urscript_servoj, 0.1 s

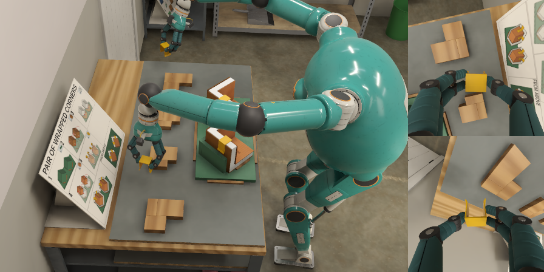R joints 106 57 -69 60 -80 68 71, 722 -204 152, 34 32 -88, -70 71 -2, 30, tips 0 -24 145, 12 23 146, -12 23 146. L joints 121 68 -100 62 -83 87 11, 630 424 151, 4 25 -97, 99 -11 1, 30, tips 0 24 145, 12 -23 146, -12 -23 146. Torso joints 406. Base. Camera 315 1322 1228, 10 -69 -71, -98 -19 4
servoj([1.8574, 0.9915, -1.2087, 1.0426, -1.4027, 1.1925, 1.2315]) # right
rq_move(195) # right
set_thumb([0.000, -0.024, 0.145]) # right
set_index([0.012, 0.023, 0.146]) # right
set_middle([-0.012, 0.023, 0.146]) # right
servoj([2.1123, 1.1911, -1.7537, 1.0820, -1.4447, 1.5101, 0.2006]) # left
rq_move(195) # left
set_thumb([0.000, 0.024, 0.145]) # left
set_index([0.012, -0.023, 0.146]) # left
set_middle([-0.012, -0.023, 0.146]) # left
set_torso([0.406])
set_base([0.000, 0.000, 0.0000])

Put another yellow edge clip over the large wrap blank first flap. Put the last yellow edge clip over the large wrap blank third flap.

servoj([1.9038, 1.0780, -1.1910, 1.2609, -1.3947, 1.2398, 1.3667]) # right
rq_move(226) # right
set_thumb([0.000, -0.011, 0.141]) # right
set_index([0.012, 0.013, 0.143]) # right
set_middle([-0.012, 0.012, 0.143]) # right
servoj([2.2100, 1.2791, -1.7260, 1.3066, -1.4430, 1.5882, 0.2475]) # left
rq_move(225) # left
set_thumb([0.000, 0.012, 0.141]) # left
set_index([0.012, -0.015, 0.144]) # left
set_middle([-0.012, -0.013, 0.143]) # left
set_base([0.000, 0.000, 0.0001])
